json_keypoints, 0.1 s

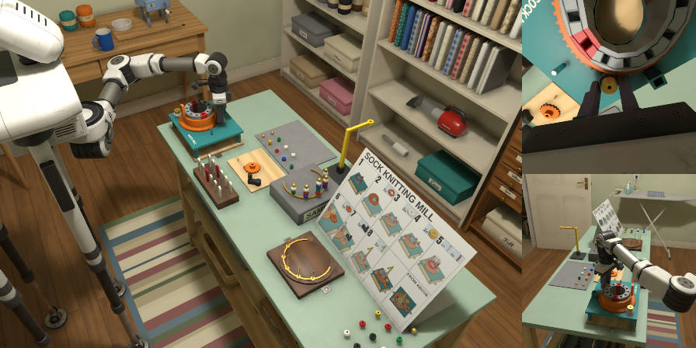R 719 70 103, 0 0 -100, 39 92 0, 29. Base. Camera 179 -1167 1083, 36 62 -69, 86 -50 0
{"arm": {"points": [718.7, 69.4, 222.6, 709.1, 46.9, 102.6, 728.4, 92.2, 102.7]}, "base": [0.0, 0.0, 0.000]}

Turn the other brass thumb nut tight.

{"arm": {"points": [718.8, 69.4, 236.6, 715.3, 45.1, 116.6, 722.2, 94.0, 116.7]}}
